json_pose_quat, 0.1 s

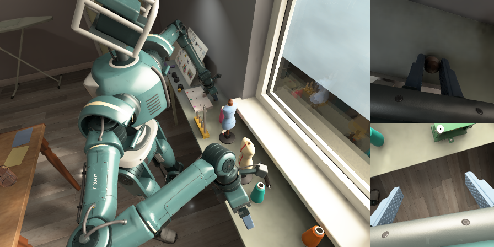R 446 -318 334, 33 -7 -94, 42 -88 22, 100. L 292 542 34, 31 18 -93, 50 -86 0, 24. Base. Camera 391 -597 941, -20 68 -71, 98 20 -8
{"right": {"position": [0.446, -0.318, 0.334], "rotation": [0.076, 0.957, 0.231, 0.156], "gripper": 0.100}, "left": {"position": [0.292, 0.542, 0.034], "rotation": [0.049, -0.949, -0.256, -0.177], "gripper": 0.024}, "base": [0.000, 0.000, 0.000]}

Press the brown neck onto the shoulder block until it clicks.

{"right": {"position": [0.445, -0.319, 0.334]}, "left": {"position": [0.302, 0.527, 0.074], "rotation": [0.049, -0.949, -0.255, -0.177], "gripper": 0.000}}
